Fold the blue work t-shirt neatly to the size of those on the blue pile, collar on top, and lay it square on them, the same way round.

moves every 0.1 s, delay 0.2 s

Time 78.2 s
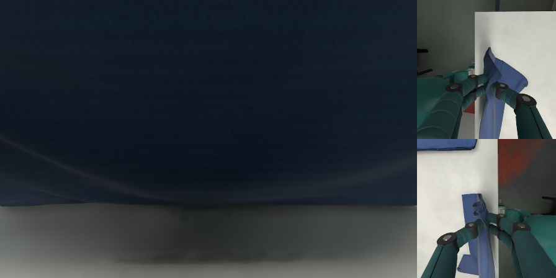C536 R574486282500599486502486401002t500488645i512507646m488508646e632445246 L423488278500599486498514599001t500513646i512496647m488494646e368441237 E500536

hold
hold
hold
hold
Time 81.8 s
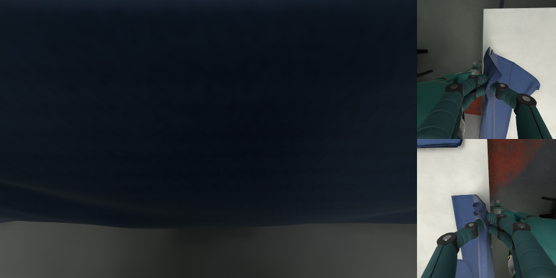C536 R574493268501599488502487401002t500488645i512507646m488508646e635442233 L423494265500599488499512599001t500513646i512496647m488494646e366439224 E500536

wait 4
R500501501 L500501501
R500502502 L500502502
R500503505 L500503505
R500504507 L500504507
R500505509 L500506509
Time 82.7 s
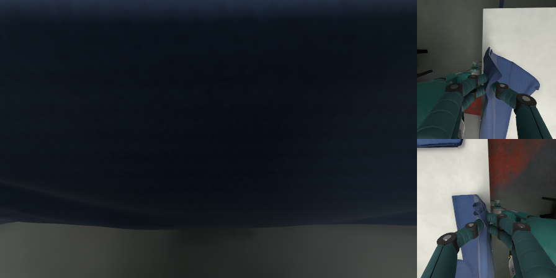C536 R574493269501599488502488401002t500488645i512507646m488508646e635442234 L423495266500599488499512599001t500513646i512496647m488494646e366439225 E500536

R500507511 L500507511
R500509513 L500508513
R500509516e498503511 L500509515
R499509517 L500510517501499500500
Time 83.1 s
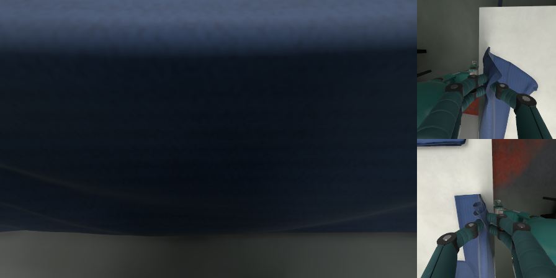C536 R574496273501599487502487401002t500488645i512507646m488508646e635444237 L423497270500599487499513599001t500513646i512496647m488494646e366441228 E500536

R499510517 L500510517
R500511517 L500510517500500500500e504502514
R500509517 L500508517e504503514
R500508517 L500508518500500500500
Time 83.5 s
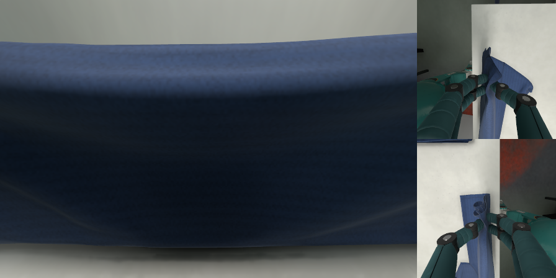C536 R574501280500599487502487401002t500488645i512507646m488508646e634447243 L423503277500599488498512599001t500513646i512496647m488494646e367444234 E500536

R500508518500500500500 L500508518
R500508518 L500507518500500500500
R500509517499500500500 L500509516499500500500
R500509515 L500510515
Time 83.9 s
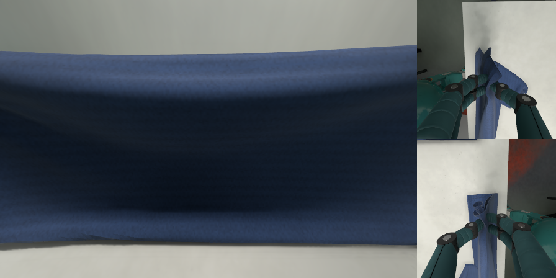C536 R573504288500599487502487401002t500488645i512507646m488508646e632450249 L423505285501599487498513599001t500513646i512496647m488494646e368445241 E500536

R500510514 L500510515
R500511514500500500500 L500511514500500500500
R500513513 L500513513499500500500
R500514512499500500500 L500514513
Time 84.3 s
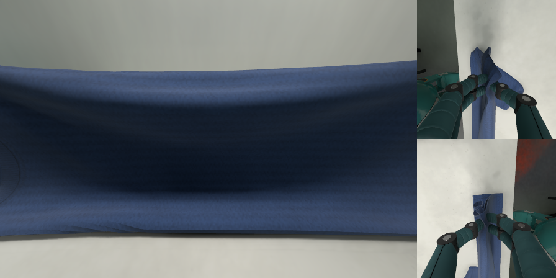C536 R573508294500599486502486401002t500488645i512507646m488508646e630454254 L422509291500599486498514599001t500513646i512496647m488494646e370448247 E500536

R500514512 L500514512m500520489
R500514512e496504507 L500514511499500500500
R500515511500500500500 L499515511
R500516511499500500500 L500515511
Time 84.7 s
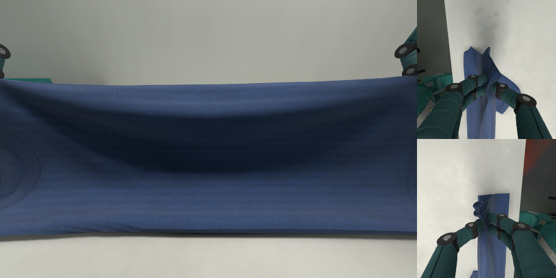C536 R573515300500599484502484401002t500488645i512507646m488508646e628458258 L422516297501599484498516599001t500513646i512496647m488494646e371452252 E500536

R500517510 L500516511499500500500
R500516511 L500516511
R500516511500500500500 L500516510
R500516510499500500500 L500516510500500500500
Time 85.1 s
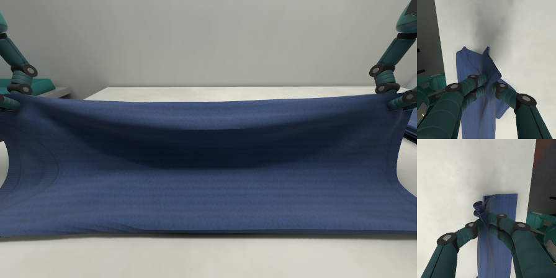C536 R573522305500599483502483401002t500488645i512507646m488508647e626461262 L422523302501598483498517598001t500513646i512496647m488494646e373456256 E500536

R500516510 L500516511499500500500
R500516510 L500516511
R500516511500500500500 L500516511
R500515511499500500500 L500515511499500500500
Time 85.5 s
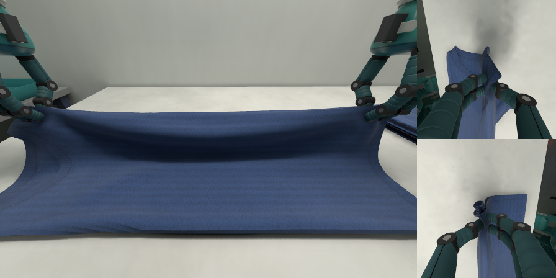C536 R573528309500598482502482402002t500488645i512507646m488508647e624465265 L422530306501598482498518598001t500513646i512495647m488494646e376460260 E500536

R500515511 L500515511
R500515511499500499500m500477488 L500515511499500500500e507505509
R500515510 L500515511499500500500
R500514511499500500500 L500514511499500500500
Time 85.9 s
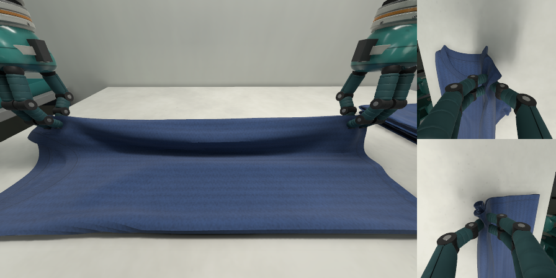C536 R573536315500598480502480402002t500488645i512507646m488508647e621470269 L422538312501598480498520598001t500513646i512495647m488494646e378464264 E500536

R501513512 L500514511499500500500
R500512512499500500500 L500512512499500500500
R500511513499499500500 L500511514
R500510515499499500500 L500510515
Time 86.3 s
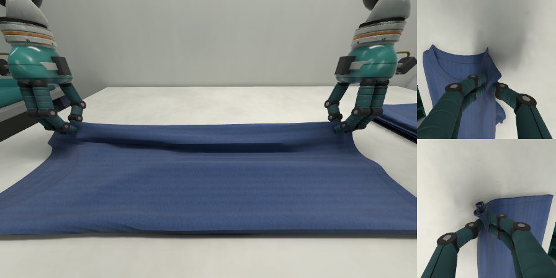C536 R573542320500598478501478402002t500489645i512507646m488508647e617474272 L422544317501597478498522597001t500513646i512495647m488494646e382467269 E500536

R500509516 L500508515499500500500
R500507515 L500506515
R500505513 L500505513
R500504511 L500504511
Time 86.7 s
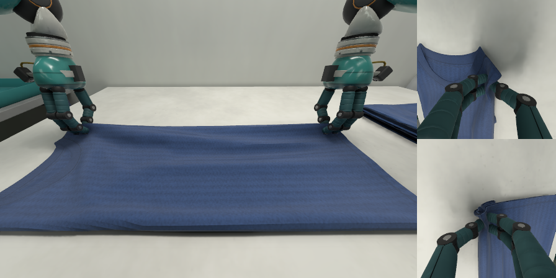C536 R573546326500597476502476403002t500489645i512507646m488508647e612477276 L422548323501597476498524597001t500513646i512495647m488494646e387471273 E500536

R500502509500500500500 L500503509
R500501506 L499502506
R499501504 L500501503
hold
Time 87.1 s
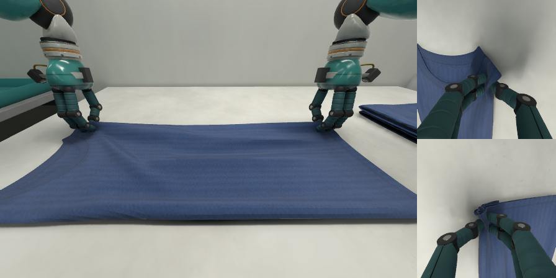C536 R573548331500597476502476403002t500489645i512507646m488508647e608479279 L422549328501597476498524597001t500513646i512495647m488494646e391473277 E500536

hold
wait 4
R501500500499500500500t500527484i500479489m500478488 Lt500471483i500523487m500519490
Rt500516491i500491494m500489494 L500500501499501500500t500482490i500511493m500508495
R500499501500501499500t500492499i500513500m500512499 Lt500507498i500486499m500486500
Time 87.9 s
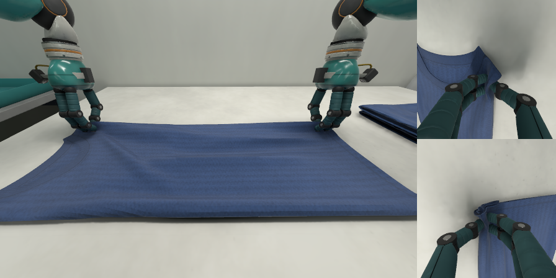C536 R572548331500597476502476403002t500489645i512507646m488508647e607479280 L422549328501597476498524597001t500513646i512495647m488494646e391473277 E500536

R501499501t500474501i500527501m500523500 L500500501t500524500i500472500m500476501
Rt500470501i500530500m500528500 L499500501500500501500t500528501i500472500m500471501
R501500501t500479501i500521500m500522500 L500500501i500477500m500477501
Rt500492500i500509500m500511500e499496501 L500499501501500500500t500508500i500488500m500488500
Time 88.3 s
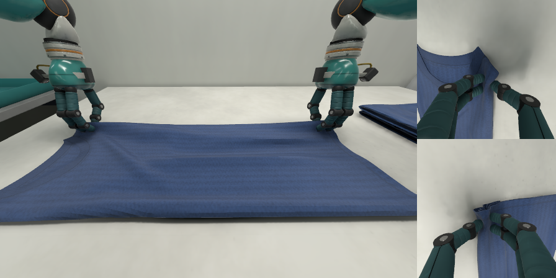C536 R573548332501597476501476403011t500486644i512513646m488513646e606479280 L422549328501597475499525597010t500515644i512489646m488488645e392473277 E500536

R500499502501500500500t500499500 L500499502i500495500m500496500
R500499502502500500500 L500500502501500500500
R500500502 L501500502501500500500
R500499503501500500500 L500499503502500500500
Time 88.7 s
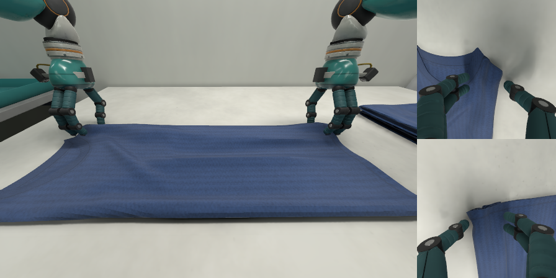C536 R573548332501597476501476403061t500460646i512538647m488538647e606478280 L422549329500597476498524597060t500539645i512462647m488462647e392473277 E500536

R500499504502500500500 L500499504
R500499504 L500500504501500500500
R500499504501500500500 L500499504502500500500
R499499504502500500500 L500499504
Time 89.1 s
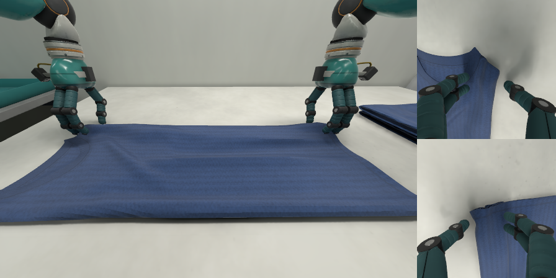C536 R573548333501598479501479402061t500461645i512538647m488538647e606478280 L422549330500598478498522598060t500539645i512462647m488462647e392473278 E500536

R499499504 L500499504501500500500
R500499504501500500500 L500499504501500500500
R500499505502500500500 L500499505502500500500
R500498505503500500500 L500498505503500500500
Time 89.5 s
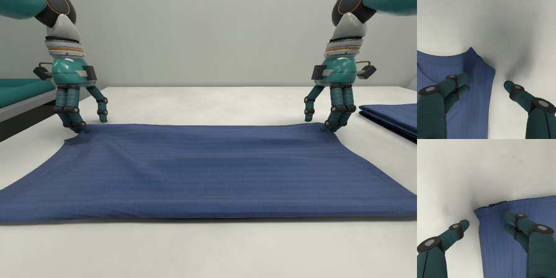C536 R573547335501598481501481402061t500461645i512538647m488538647e606478281 L422549332500598480498520598060t500539645i512462647m488462647e392473278 E500536

R500496505503500500500 L501496505504500500500
R500493505504500500500 L500492505504500500500
R500491505505500500500 L500490506505500500500
R500489505505500500500 L500488505505500500500
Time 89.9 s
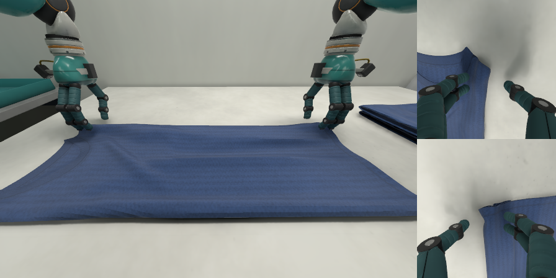C536 R573546337501599484501484401061t500461645i512538647m488538647e606477281 L422548334500599484498516599060t500539645i512462647m488462647e392472278 E500536

R500487503505500500500 L500487503505500500500
R500485501504500500500 L500486501504500500500
R499485499 L500485498502500500500
R498483497502500500500 L501483496502500500500
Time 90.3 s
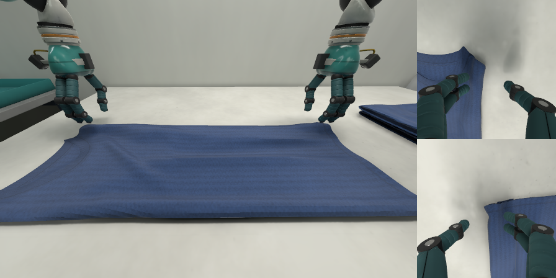C536 R573542340501600491501491400061t500461645i512538647m488538647e609474279 L422544337500600491498509600060t500539645i512462647m488462647e390470276 E500536

R498481495502500500500 L502481495502500500500
R498479492502500501500 L502478493502500500500
R498478491502500501500 L502477490
R497475489 L503476488501500500500
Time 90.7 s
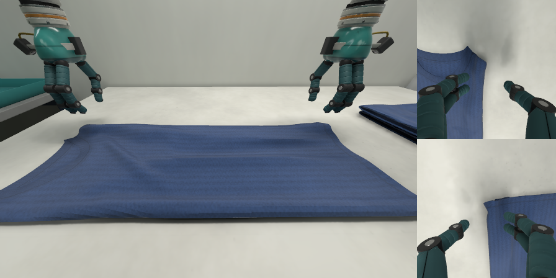C536 R572534338501600496501496400061t500461645i512538647m488538647e611471278 L422535336500600496499504600060t500539645i512462647m488462647e387465274 E500536

R496475487501500500500 L504475488502500500500
R497477488502500500500e507485493 L503477489
R498482490 L502482490501500500500
R499490495 L501490494
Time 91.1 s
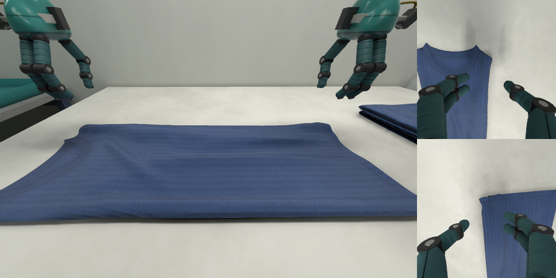C536 R571523334500600499501499400061t500461645i512538647m488538647e615466274 L424525331500600499498501600060t500539645i512462647m488462647e383460270 E500536

R499498499
hold
hold
B499501500
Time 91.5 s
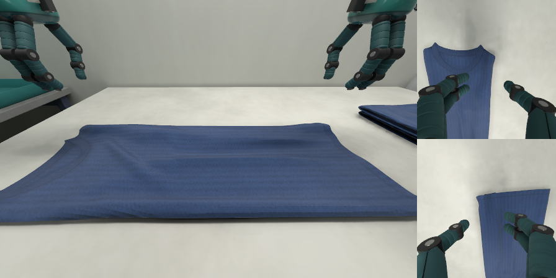C536 R570518331500600500501500400061t500461645i512538647m488538647e617463273 L424520328499600500498500600060t500539645i512462647m488462647e382458268 E500536

B495505500
B487512501
B479520502
B473526502
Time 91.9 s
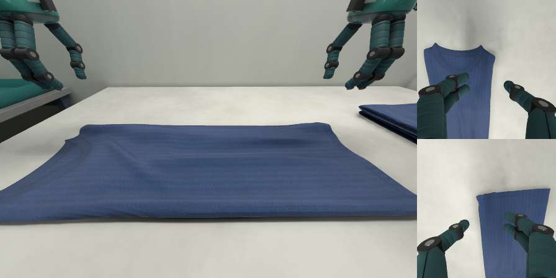C536 R570519331500600499501499400061t500461645i512538647m488538647e616463272 L424520328499600500498500600060t500539645i512462647m488462647e381458267 E500536

B470529502
B472527502
B478521502
B486514501
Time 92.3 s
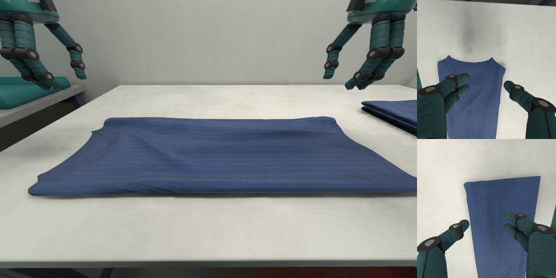C536 R570518331500600499501499400061t500461645i512538647m488538647e615463271 L424520328499600500498500600060t500539645i512462647m488462647e380458266 E500536

B494506501
hold
hold
hold
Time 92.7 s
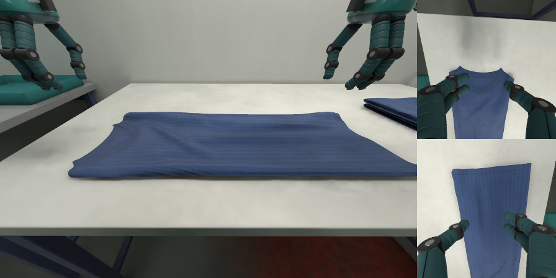C535 R570518331500600500501500400061t500461645i512538647m488538647e617463273 L424520328500600500498500600060t500539645i512462647m488462647e382458268 E500536

hold
hold
hold
hold
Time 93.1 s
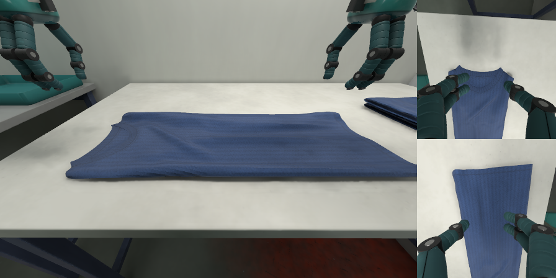C536 R570518331500600499501499400061t500461645i512538647m488538647e617463273 L424520328500600500498500600060t500539645i512462647m488462647e382458268 E500536

R499500499500501500500t500503500i500497500m500497500 L502500501500501500500t500497500i500502500m500503500
R498500498500502500500t500506499i500495499m500496499 L504500501500502500500t500494499i500505499m500505499
R496500496500503500500t500502500i500498500m500498500 L507500502500503500500t500498500i500502500m500502500
R494500495500505500500m500499500 L511500503500505500500t500492499i500506499m500506499
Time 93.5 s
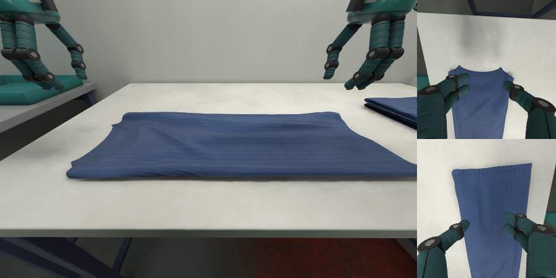C536 R570518331500600499501499400060t500461645i512538647m488538647e617463273 L424520328500600500499500600060t500539645i512462647m488462647e382458268 E500536

R491500493500507500500 L516500505500507500500t500501500i500499500m500499500
R489501491500509500500 L520500506500509500500
R487502490500511500500 L524501506500511500500t500504501
R485502488500513500500 L527501507500513500500
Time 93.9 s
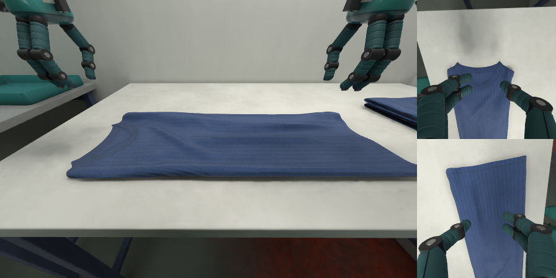C536 R567518329500600499493500400055t500464645i512536647m488536646e617463273 L429520330500600499506501600049t500533645i512467646m488467646e385458271 E500536

R483502487500514500500 L530502508500515500500
R482503486500515500500 L532503508501516500500
R481504486500516500500 L534503508501516500500
R481504487500516501500 L534503507500515500500
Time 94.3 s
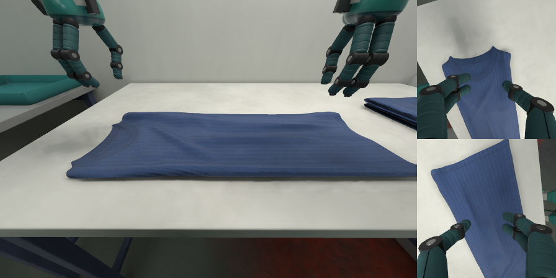C536 R560519323500600500471500404055t500463645i512536647m488535646e616463273 L443521334499600499529501596055t500537646i512464646m488465646e392460278 E500536

R481505488500516501500 L534504506500516500500
R481505488500516500500 L533504506500516500500
R481505489500516500500 L533505506500516499500
R481505490500516500500 L533505506501516499500
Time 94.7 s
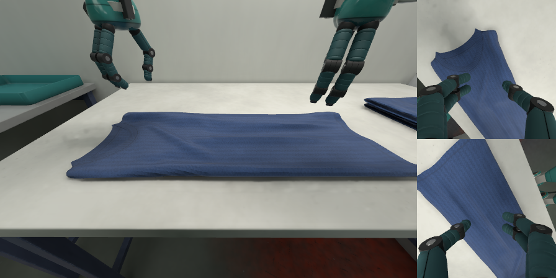C536 R552522317500600500449500414055t500463645i512536647m488535646e614465275 L458522337499600499551501586055t500537646i512464646m488465646e403462285 E500536

R481506489500516500500e491501507 L533506505501516500500
R482506490500516500500 L533505505500516500500
R482506491500515500500 L533505504500516500500
R482508491500515500500 L532507503501516500500
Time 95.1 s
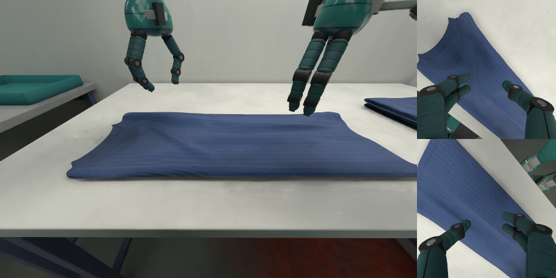C536 R543524312500600500429500429055t500463645i512536647m488535646e611467278 L472525340500600500571501571055t500537646i512464646m488465646e415464290 E500536

R481507492500516500500 L532507503501516500500
R481507493500516501500 L532507503500516500500
R482509493500516501500 L532508503500516499500
R482511493500516500500 L532509502501515499500
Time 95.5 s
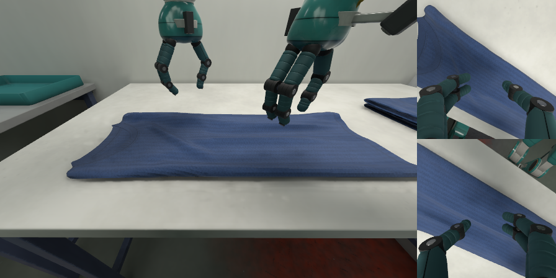C536 R535527308500600500415500448055t500463645i512536647m488535646e606469282 L487528341500600500586501551055t500537646i512464646m488465646e428466294 E500536

R481511494500516500500 L532511501501516500500
R482511495500516500500 L531513501500516500500
R483511496500515500500 L529513501500514500500
R484511496500514500500 L527512500501513500500
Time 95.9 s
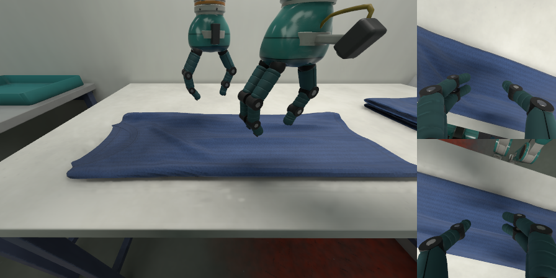C536 R527532306500600500404500470055t500463645i512536647m488535646e600473285 L501532342500600500596500528055t500537646i512464646m488465646e442469295 E500536

R486510497500512500500 L523511499501512500500
R489509498500510500500 L519510499500510500500
R491507499500508500500 L515508500500508500500
R493505499500506501500 L512506500501506500500
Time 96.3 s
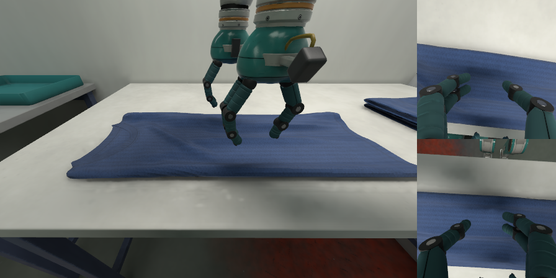C536 R521536304500600500401500489055t500463645i512536647m488535646e594477288 L511537342500600500599500511055t500537646i512464646m488465646e456472293 E500536

R495503499501504501500 L508504500501504500500
R497502499501502500500 L504503500500502500500
L502501500
hold
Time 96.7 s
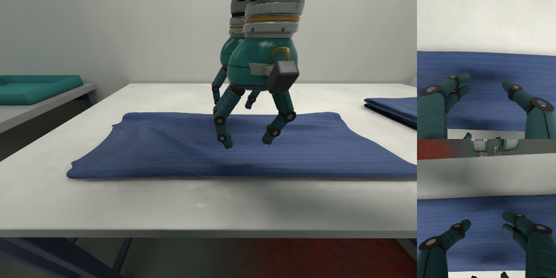C536 R517539304500600500400500499055t500463645i512536647m488535646e591479288 L517540342500600500600500501055t500537646i512464646m488465646e463473292 E500536

hold
hold
R500502500 L500503500
R500505500e500499501 L500506501
R500510500 L500510501
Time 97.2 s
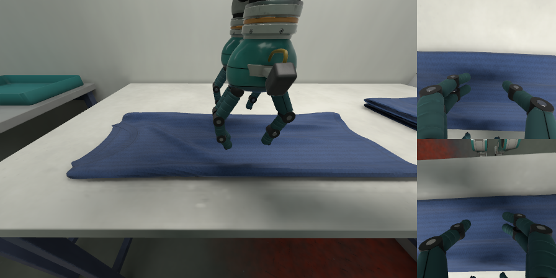C536 R517539304500600500400500499055t500463645i512536647m488535646e591479288 L517540342500600500600500501055t500537646i512464646m488465646e464473291 E500536

R501512501 L500512501
R500513501499500501500 L501513501
R500514501 L501514501
R501514501 L500514501
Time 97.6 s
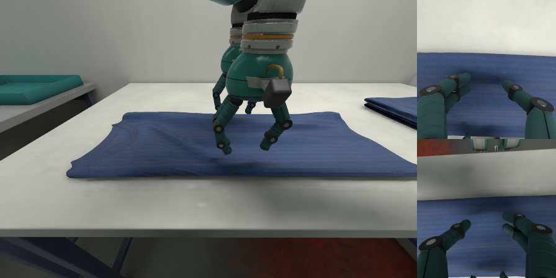C536 R517543304500600500400500499055t500463645i512536647m488535646e591480288 L517545343500600500600500501055t500537646i512464646m488465646e465475291 E500536

R501513501 L500513501
R500510501 L500510501
R500506501500500501500 L501507500
R500503500 L500504500
